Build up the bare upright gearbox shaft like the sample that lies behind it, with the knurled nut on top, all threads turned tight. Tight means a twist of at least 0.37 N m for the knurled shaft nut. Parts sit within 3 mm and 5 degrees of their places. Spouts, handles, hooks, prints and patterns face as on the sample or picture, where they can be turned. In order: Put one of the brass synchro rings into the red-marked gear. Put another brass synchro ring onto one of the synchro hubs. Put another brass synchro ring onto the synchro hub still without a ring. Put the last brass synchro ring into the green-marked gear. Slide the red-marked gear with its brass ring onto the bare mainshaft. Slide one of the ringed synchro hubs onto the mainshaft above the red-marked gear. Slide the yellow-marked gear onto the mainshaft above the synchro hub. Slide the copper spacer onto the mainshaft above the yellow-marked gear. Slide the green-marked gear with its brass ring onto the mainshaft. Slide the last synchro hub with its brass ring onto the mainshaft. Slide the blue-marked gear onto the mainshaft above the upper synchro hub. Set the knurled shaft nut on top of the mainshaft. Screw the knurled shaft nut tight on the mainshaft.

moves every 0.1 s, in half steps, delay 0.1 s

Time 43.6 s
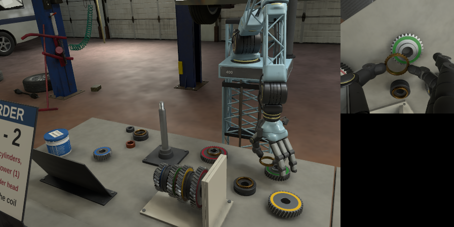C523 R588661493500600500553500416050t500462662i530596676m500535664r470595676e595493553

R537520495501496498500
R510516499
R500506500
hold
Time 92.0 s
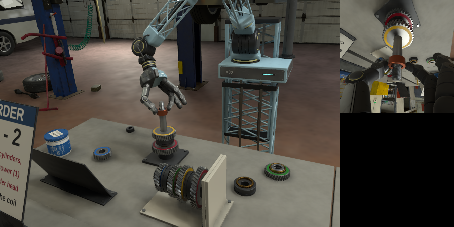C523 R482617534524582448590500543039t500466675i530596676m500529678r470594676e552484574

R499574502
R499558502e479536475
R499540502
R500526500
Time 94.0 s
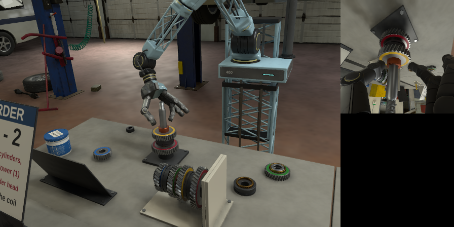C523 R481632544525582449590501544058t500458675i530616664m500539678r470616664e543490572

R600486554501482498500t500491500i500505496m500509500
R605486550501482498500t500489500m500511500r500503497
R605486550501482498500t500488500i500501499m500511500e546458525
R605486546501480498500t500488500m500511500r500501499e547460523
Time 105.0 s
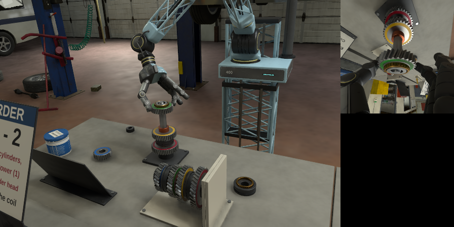C523 R482612534525582448590500543088t500442676i530598676m500553678r470607671e553481576

R499562502e478538470
R499566502e474538472
R499552502
R501532503
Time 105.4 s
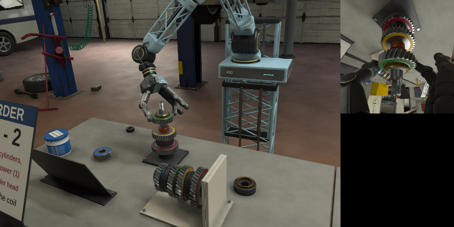C523 R482625534525582448590500543088t500442676i530598676m500554678r470607671e548488571

R501520503
R499512502
hold
hold
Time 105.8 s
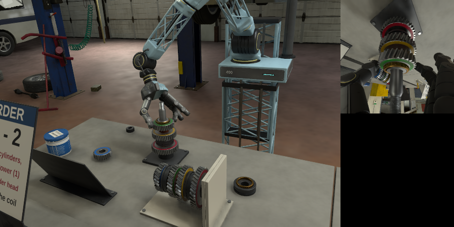C523 R482631534525582448590500543088t500442676i530598676m500554678r470607671e546491569

hold
R500500500t500525497m500461493
Rt500508500m500486499
Rt500499500m500500501
Rm500501500
hold
R501498503t500499500m500500499
R494494515t500497500m500502500
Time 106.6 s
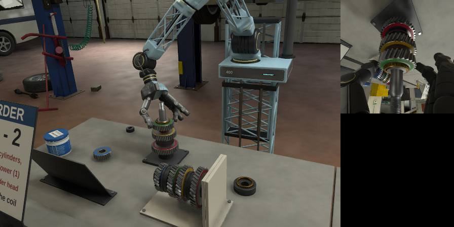C523 R482631534525582448590500543093t500440676i530598676m500556678r470607671e546492569

R485486533t500493500i500509495m500507500r500506496
R473474558t500492500i500515491m500510500r500507495
R467462564t500502500i500519487m500499500
R483456518500496500500i500516488m500496500r500511491
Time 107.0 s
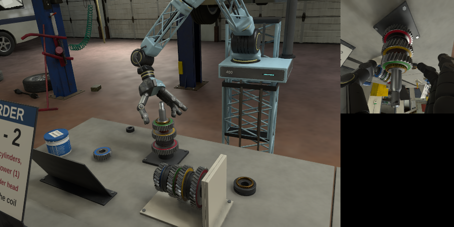C523 R478627542525582448590500543106t500434676i530609669m500564678r470612668e544490572

R505456453500492500500i500512491m500495500r500509493
R525462404503490499500i500507494r500509493
R531466392502492501500r500508493
R531468392500492500500i500502498r500505496
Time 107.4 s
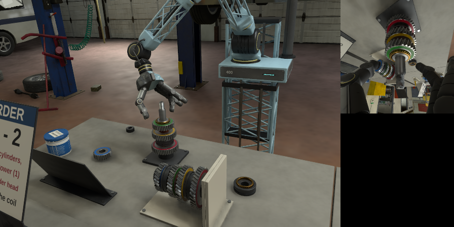C523 R480619532527582450588499547097t500439676i530623658m500559678r470620661e547487573

R531468392498492499500r500504496
R534472391498492499500r500502498
R540478392499492502500
R549488397499492502500
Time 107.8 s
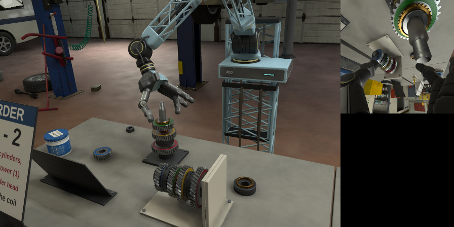C523 R486613510530582452585499552096t500439676i530624657m500559678r470624657e555487568

R558500402498492499500
R567518414498492499500e536518467
R577532426499492502500
R586548442499492502500
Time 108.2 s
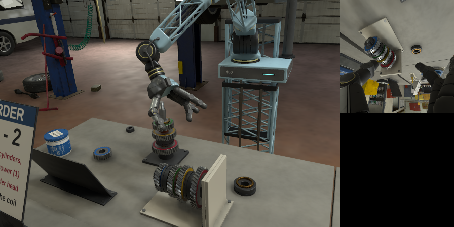C523 R499614491533582454582499557096t500439676i530624657m500559678r470625657e562490562

R589558457498492499500
R586568471498494499500
R588570477498494499500
R590570481500494500500
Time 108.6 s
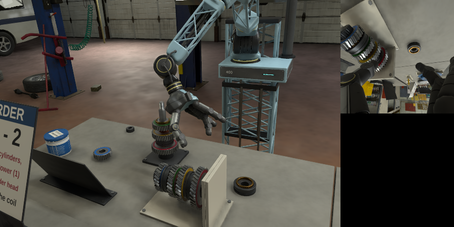C523 R517626483535582455579500561096t500439676i530624657m500559678r470625657e569494556

R590570481500494500500
R586572480500494500500
R587570479500494500500
R588572480500494500500
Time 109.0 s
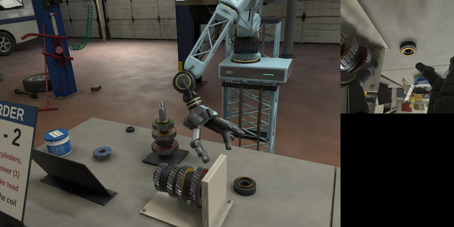C523 R535641479537582456576500565096t500439676i530624657m500559678r470625657e574498551

R588572480500494500500
R579570479500494500500e533540468
R568568480500494500500
R546556482
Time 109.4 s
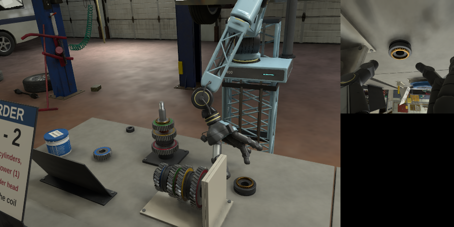C523 R552655475539582458573499568096t500439676i530624657m500559678r470625657e580505545

R526538485
R508518493
hold
hold
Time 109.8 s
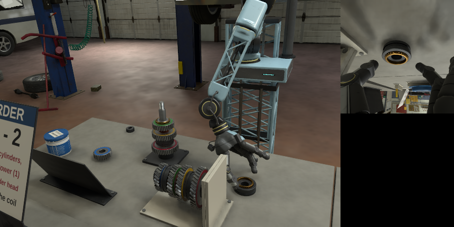C523 R557663472540582459573500569096t500439676i530624657m500559678r470625657e583511541

hold
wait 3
R498500499
hold
hold
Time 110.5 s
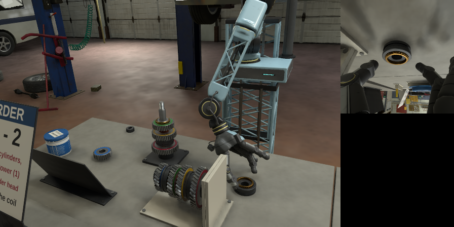C523 R557662472540582459573500569096t500439676i530624657m500559678r470625657e583511541

hold
R500514500t500502500m500497500
R500530500t500505500i500499501m500492500r500498501
R500538500t500501500i500501500m500499500r500500499
R500532500t500502500m500496500r500501500
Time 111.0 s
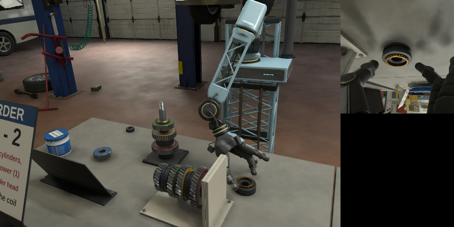C523 R557665472540582459573500569092t500441676i530624657m500556678r470624658e582514540

R500518500t500499500m500502500
Rt500501500
Rt500501500
Rt500501500
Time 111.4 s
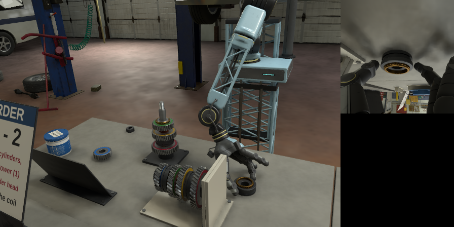C523 R557670472540582459573500569090t500442676i530624658m500555678r470625657e581517539

Rt500501500i500501499m500498500
R500502500t500504500m500495500
Rt500505500
Rm500495500
Rt500505500m500495500
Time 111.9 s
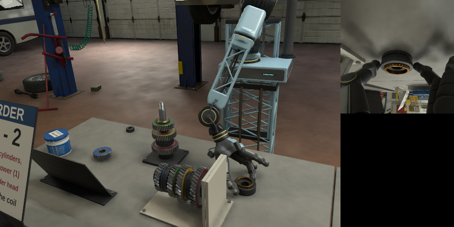C523 R557670472540582459573500569083t500445676i530623658m500551678r470624657e581517539

Rt500505500m500495500
Rt500505500m500495500
Rt500505500i500501499m500491499r500499501
Rt500517498i500498502m500474495r500494505
R500498500t500528495i500494505m500458488r500493506
R500494500t500531493i500492507m500454486r500492506
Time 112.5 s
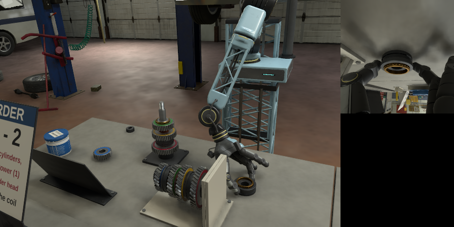C523 R557670472540582459573500569074t500449676i530621660m500547678r470621660e581517539

R500480500t500533493i500491507m500452485r500492506
R499464502i500493505r500492506
R494438506i500495504r500492505
R486418513500502500500i500496502r500492505
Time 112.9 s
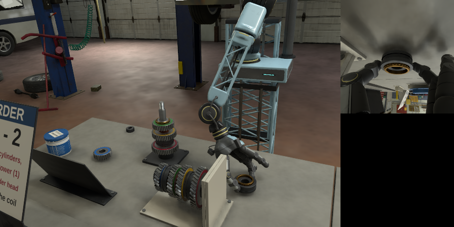C523 R557666472540582459573500569073t500450676i530611668m500546678r470612667e582515540

R469404524500504500500r500492505
R454404539500506500500r500492505
R440414552500508500500i500503498r500492504
R433422557500508500500
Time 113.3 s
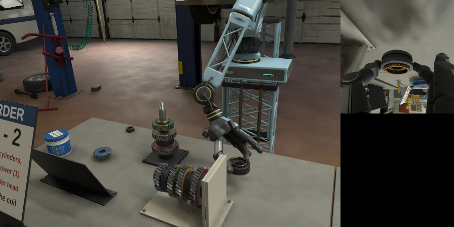C523 R550648478538582457575500566073t500450676i530603674m500546678r470602673e582502547

R431426560500508500500r500495502
R429426559500508500500
R429428559501508498500e483458541
R429428559501508498500
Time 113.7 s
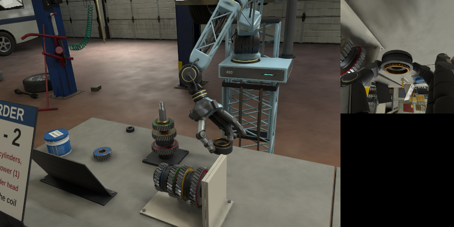C523 R536634489535582455579500561073t500450676i530604673m500546678r470596675e578490557

R429428559500508500500
R428426561500508500500
R430426562500510500500
R429428559500510500500
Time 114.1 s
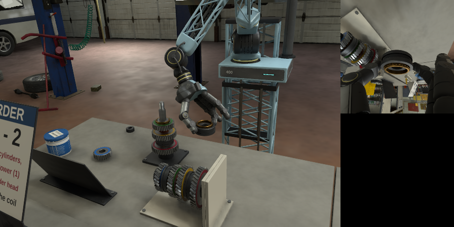C523 R522619502532582453582500557073t500450676i530604673m500546678r470596676e574482566

R430428558500508500500
R429428559500508500500
R428428561500508500500
R427434563500510500500
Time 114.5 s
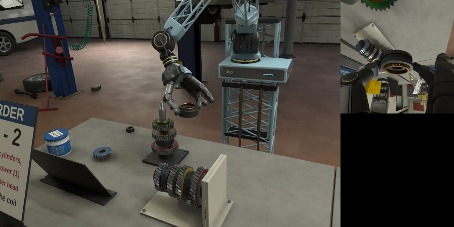C523 R507605513529582451586500551073t500450676i530604673m500546678r470596676e571475576

R424450566500510500500
R420470568500508500500e468502512
R425488562500506500500e462512502
R435502553500506500500
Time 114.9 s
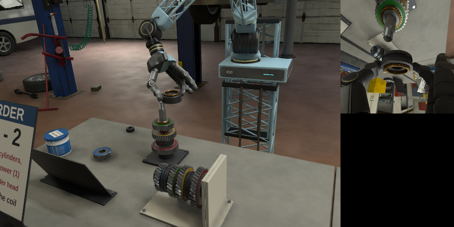C523 R491597526526582449589500546073t500450676i530604673m500546678r470596676e566472582

R453508541
R469504529500504500500
R486500513
hold
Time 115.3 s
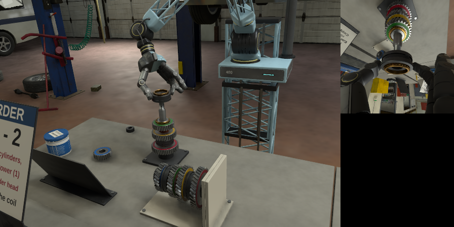C523 R482598534525582448590500543073t500450676i530604673m500546678r470596676e559475582

hold
hold
R499508502
R499522502
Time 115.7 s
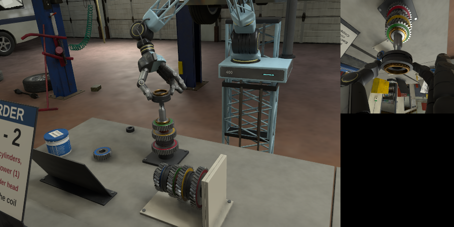C523 R482599534524582448590500543073t500450676i530604673m500546678r470596676e559475581

R499530502
R500530500
R502528501
R501528503
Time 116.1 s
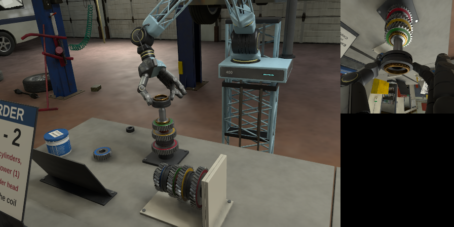C523 R482605534525582448590500543073t500450676i530604673m500546678r470596676e556477579

R499528502
R499530502
R501532503
R501536503
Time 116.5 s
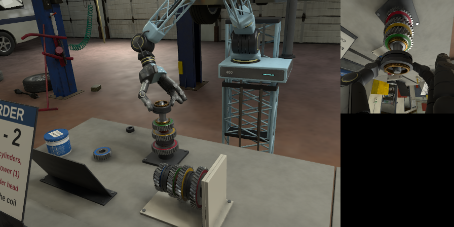C523 R482612534525582448590500543073t500450676i530604673m500546678r470596676e554480577

R500538500
R500540500
R502540501
R500536500502506501500
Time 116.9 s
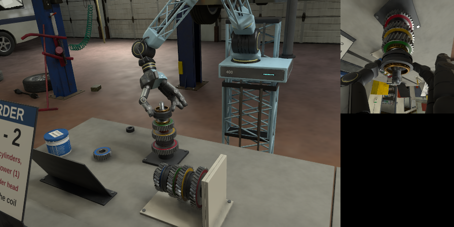C523 R482619534524582448590500543073t500450676i530604673m500546678r470596676e551484574

R502522501502516501500
R504512502502528501500
R506508501500538500500
R506506501500542500500
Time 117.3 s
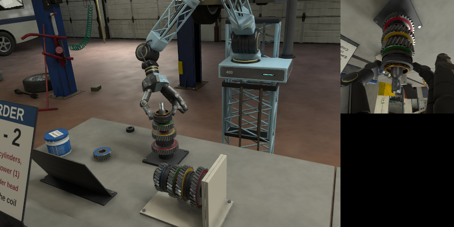C523 R482622534517582445595500530073t500450676i530604673m500547678r470596676e551484573

R504506500500536500500
R503504499502526501500
R502504501502514501500
hold
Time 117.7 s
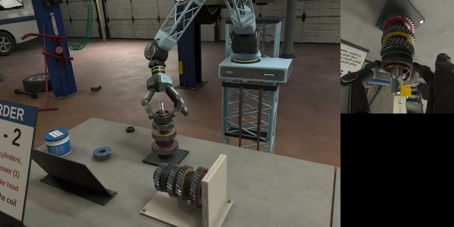C523 R483622534505582443600500509073t500450676i530604673m500546678r470596676e556481575

hold
R500502500500494500500
R500504500500486500500
R497504501500476500500e482520488
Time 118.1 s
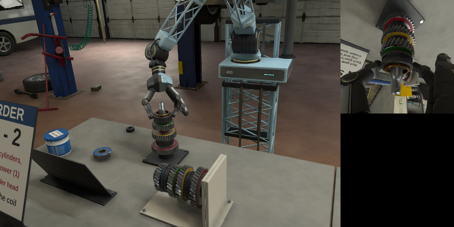C523 R483622534506582443599501511073t500450676i530604673m500546678r470596676e557480575

R497504501501470498500
R496504500501466498500
R496502500500466500500
R497502501500470500500
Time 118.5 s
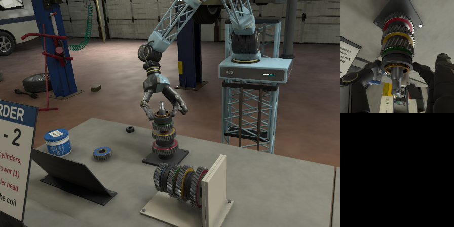C523 R482623534518582445595500530073t500450676i530605673m500546678r470596676e553484573

R497502501500478500500
R499502502500488500500
hold
hold
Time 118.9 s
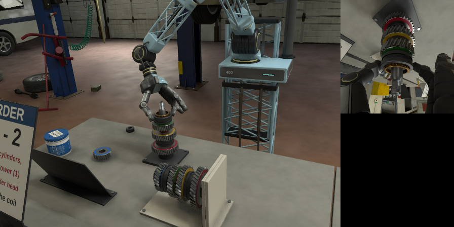C523 R482623534524582448591500542073t500450676i530605673m500546678r470596676e549487572

R500502500t500517498i500502499m500475496
Rt500501500i500501500m500499500
Rt500499500m500500501
Rm500499500
Rt500499500m500499500
R499500502i500502499m500501500r500502499
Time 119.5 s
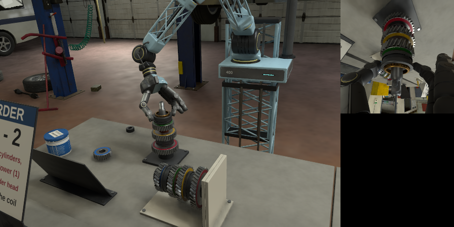C523 R482623534525582448591500542078t500448676i530604673m500549678r470596676e549487572

R495494513t500496500i500503498m500505500r500504498
R486488531t500491500i500509494m500509500r500515492
R472478555t500491500i500509494m500508500r500517490
R457476570t500499500i500508494m500501500r500516490
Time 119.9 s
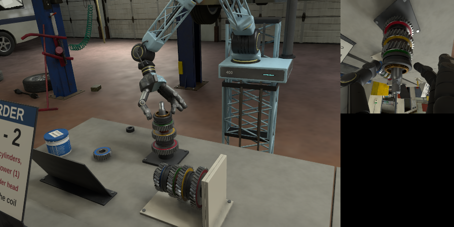C523 R480621538524582448591500542089t500443676i530610669m500555678r470605671e548486573

R435496558500506500500t500499500i500506495m500501500r500514490
R415522536500510500500t500497500i500505496m500504500r500511492
R404546514500512500500i500506495m500504500
R402554501500514500500r500503497
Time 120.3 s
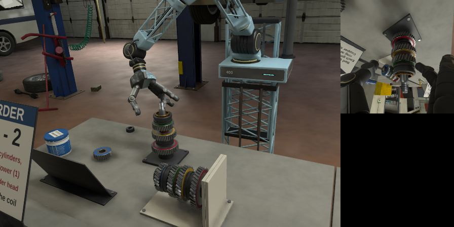C523 R466622548522582447592500538096t500439676i530614666m500559678r470623659e540489576

R403556498500516500500i500512490
R405556494500516500500r500503497
R404556493501516503500i500509492
R403556495501516503500i500503497
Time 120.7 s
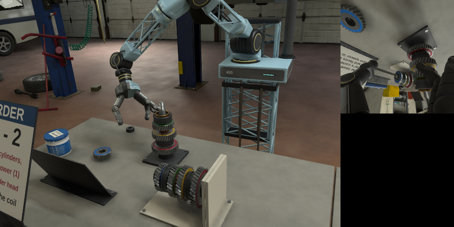C523 R446634547518582445596499529099t500438676i530623658m500560678r470622660e525503574

R403556495499516502500r500504496
R404556493499516502500i500503498
R404556493498516504500
R405556494498516504500i500502498
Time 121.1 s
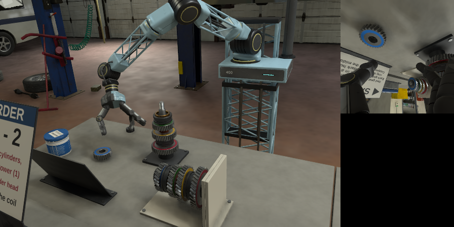C523 R426645546512582444598499519099t500438676i530623658m500560678r470622659e512518575

R414560490499514502500
R429562484499512502500
R458552482
R483536482
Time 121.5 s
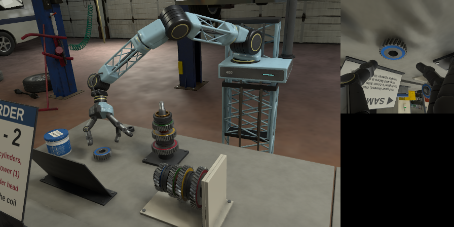C523 R409657544507582443599499511099t500438676i530625657m500560678r470622659e501535577

R498518487
hold
hold
hold
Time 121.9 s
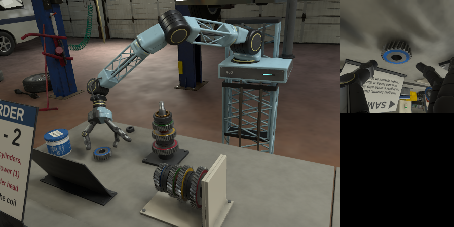C523 R408661542506582443599500510099t500438676i530625657m500560678r470622660e500540577

R498508499t500502500m500499500r500503497
R496518498t500503500i500499501m500496500r500502498
R497526501500502500500t500507500i500495504m500489500r500500499
R500528500t500501500i500500499m500499500r500503497
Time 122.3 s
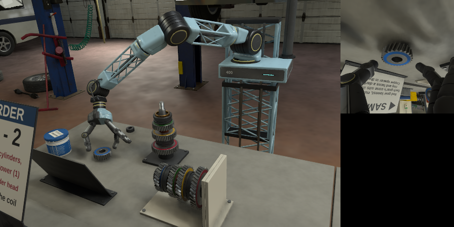C523 R408663542506582443600500510095t500439676i530624657m500557678r470621660e499541577

R500524500i500501499m500503500r500503497
R501520498r500503497
R500512500
Rr500503497
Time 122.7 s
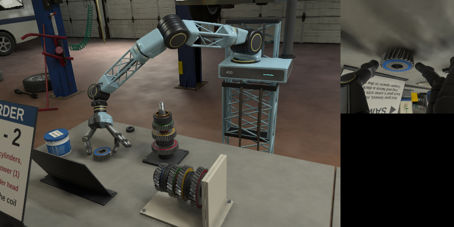C523 R408668542505582443600500509094t500440676i530624657m500558678r470618663e498544577

Rr500504497
hold
Rt500502500m500499500r500508493
Rt500505500m500495500
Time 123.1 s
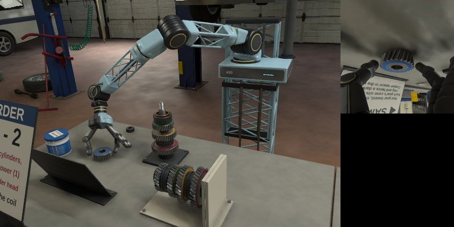C523 R408668542505582443600500509095t500440676i530624657m500558678r470619662e498544577

R500502500t500504500
Rt500503500m500495500
Rt500502500m500495500
Rt500503500m500495500
